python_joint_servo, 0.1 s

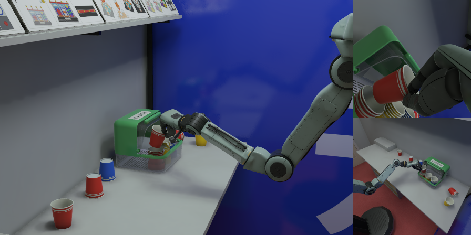R joints -7 23 93 -48 -55 26, 802 -56 173, 46 -49 -74, 77 -20 61, 0, tips 20 47 148, 23 61 150, 8 54 76, -13 51 67. Torso joints 652. Base. Camera -158 1530 742, 48 -84 -26, -87 -50 1
arm.servo_j([-0.126, 0.404, 1.628, -0.846, -0.955, 0.456])
arm.gripper.move(0.000)
arm.move_thumb(0.020, 0.047, 0.148)
arm.move_index(0.023, 0.061, 0.150)
arm.move_middle(0.008, 0.054, 0.076)
arm.move_ring(-0.013, 0.051, 0.067)
torso.move(0.652)
base.move(0.000, 0.000, 0.000)

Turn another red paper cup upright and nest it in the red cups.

arm.servo_j([-0.127, 0.403, 1.627, -0.848, -0.952, 0.458])
arm.move_thumb(0.021, 0.057, 0.145)
arm.move_index(0.024, 0.052, 0.147)
arm.move_ring(-0.013, 0.052, 0.067)
